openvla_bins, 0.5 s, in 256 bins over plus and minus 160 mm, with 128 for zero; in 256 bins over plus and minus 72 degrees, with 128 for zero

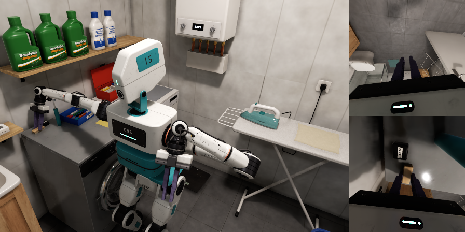R -935 82 1598, -18 96 19, 91 24 -35, 29. L -24 299 857, -16 99 1, 96 16 -22, 18. Base. Camera 939, 3 -86 -51

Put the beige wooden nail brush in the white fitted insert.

120 84 96 127 154 143 0 128 128 128 128 128 128 35 128 128 128
